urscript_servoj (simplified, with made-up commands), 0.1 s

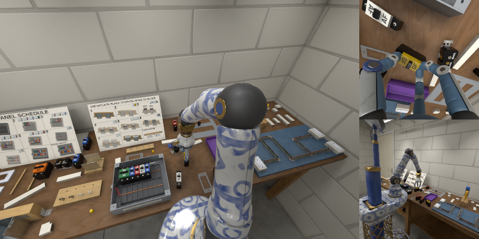R joints 21 21 22 120 -12 41 20, 444 -12 984, 0 0 -100, 98 -18 0, 27, tips 0 -49 148, 6 5 145, -6 5 145. Torso joints 593. Base. Camera 21 130 1624, 72 -18 -67, -25 -97 0
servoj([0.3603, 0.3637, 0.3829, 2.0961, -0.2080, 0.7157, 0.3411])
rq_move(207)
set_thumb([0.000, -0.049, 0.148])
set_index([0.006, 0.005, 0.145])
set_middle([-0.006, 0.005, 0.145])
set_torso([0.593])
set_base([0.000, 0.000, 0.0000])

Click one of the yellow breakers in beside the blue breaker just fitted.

servoj([0.3378, 0.2783, 0.4255, 2.0570, -0.1569, 0.8355, 0.3316])
rq_move(233)
set_thumb([0.000, -0.020, 0.142])
set_index([-0.004, -0.014, 0.134])
set_middle([0.003, -0.014, 0.134])
set_base([0.000, 0.000, -0.0001])
